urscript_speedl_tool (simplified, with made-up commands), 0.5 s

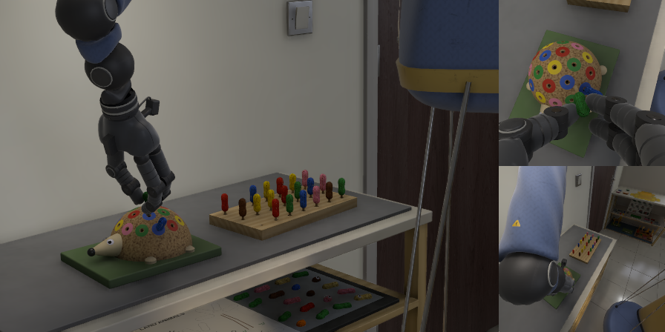R -198 404 1392, 9 92 38, 81 15 -56, 8, tips 0 -14 178, 15 13 178, -15 20 178. Base. Camera 1357, -1 25 97, 100 3 0

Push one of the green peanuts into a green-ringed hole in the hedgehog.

speedl(in_tool([-0.065, -0.004, 0.032, 0.04, 0.08, -0.03]), a=5)
rq_move(255)
set_thumb([0.000, 0.000, 0.000])
set_index([0.000, 0.000, 0.000])
set_middle([0.000, 0.000, 0.000])
set_base([0.000, 0.000, -0.002])
